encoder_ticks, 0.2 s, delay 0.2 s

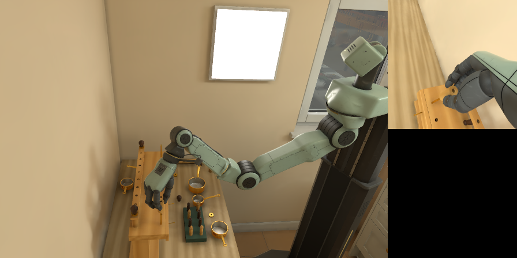R joints 18 54 78 24 -102 -31, 784 -132 368, 1 -1 -100, 91 41 1, 17, tips 20 37 149, 31 73 150, 8 74 150, -13 48 77. Torso joints 667. Base. Camera 1056 593 1147, -41 -76 -51, -89 45 5
2257,2664,2939,2324,891,1697,17,20,37,149,31,73,150,8,74,150,-13,48,77,667,0,0,2048

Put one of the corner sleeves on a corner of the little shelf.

2257,2619,2932,2320,939,1674,14,20,39,149,31,72,150,8,73,150,-14,49,77,667,0,0,2048
